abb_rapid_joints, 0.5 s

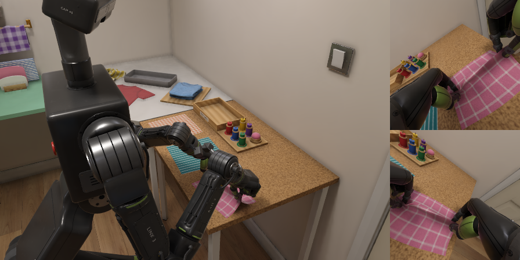R joints 6 14 -14 129 14 -93 21, 406 -146 49, -3 13 -99, 100 9 -2, 0, tips 16 39 124, 17 53 125, 6 45 63, -10 43 56, -22 42 51. L joints 22 16 -55 119 0 -94 62, 385 5 15, -2 -14 -99, -100 -2 2, 0, tips 16 -40 123, 16 -55 124, 6 -45 63, -10 -43 56, -22 -42 51. Torso joints 398. Base. Camera -23 -729 731, 36 77 -52, 90 -44 -1
T_ROB_R: MoveAbsJ [6.1,14.5,-13.9,128.7,14.0,-93.3,20.9], vmax, fine, tool0;
T_ROB_R: g_MoveTo 0.0;
T_ROB_R: Set_thumb [15.6,39.0,123.7];
T_ROB_R: Set_index [16.8,52.8,125.1];
T_ROB_R: Set_middle [6.4,44.9,62.6];
T_ROB_R: Set_ring [-10.3,42.9,56.1];
T_ROB_R: Set_little [-22.1,41.6,51.3];
T_ROB_L: MoveAbsJ [22.2,15.7,-55.4,119.5,0.3,-94.0,62.4], vmax, fine, tool0;
T_ROB_L: g_MoveTo 0.0;
T_ROB_L: Set_thumb [15.6,-40.5,122.8];
T_ROB_L: Set_index [16.4,-54.7,123.7];
T_ROB_L: Set_middle [6.4,-44.8,63.4];
T_ROB_L: Set_ring [-9.7,-42.8,56.5];
T_ROB_L: Set_little [-21.9,-42.0,51.3];
Set_torso [397.7];
Set_base [0.0,0.0,0.0];

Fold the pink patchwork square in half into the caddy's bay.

T_ROB_R: MoveAbsJ [6.4,14.3,-13.4,130.2,14.4,-95.1,21.6], vmax, fine, tool0;
T_ROB_R: g_MoveTo 0.3;
T_ROB_R: Set_thumb [18.2,65.6,111.6];
T_ROB_R: Set_index [21.7,26.7,111.1];
T_ROB_R: Set_middle [6.3,44.9,62.8];
T_ROB_R: Set_ring [-10.4,43.1,55.6];
T_ROB_R: Set_little [-21.8,41.6,51.4];
T_ROB_L: MoveAbsJ [24.9,16.4,-53.2,120.7,5.4,-93.9,58.3], vmax, fine, tool0;
T_ROB_L: Set_thumb [18.0,-63.5,111.8];
T_ROB_L: Set_index [20.4,-33.5,113.1];
T_ROB_L: Set_middle [6.3,-44.4,63.5];
T_ROB_L: Set_ring [-10.7,-42.8,55.4];
T_ROB_L: Set_little [-21.6,-42.1,51.1];
Set_base [-0.1,0.1,0.0];
